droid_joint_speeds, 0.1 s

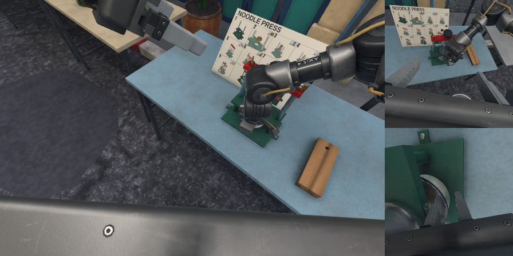R joints 91 17 -125 105 -65 -25 119, 519 -204 57, 30 -18 -94, -81 47 -34, 25. L joints 122 36 -70 138 -62 5 -30, 401 41 512, 38 -67 -64, -86 -50 1, 110. Torso joints 708. Base. Camera 118 4 669, 52 3 -85, 6 -100 0

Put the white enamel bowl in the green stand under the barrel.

[0.13, 0.00, 0.05, 0.21, -0.15, 0.05, 0.20, 0.77, 0.00, 0.00, 0.00, 0.01, 0.00, 0.00, 0.00, 0.00, 0.001, 0.000, 0.000, 0.00]
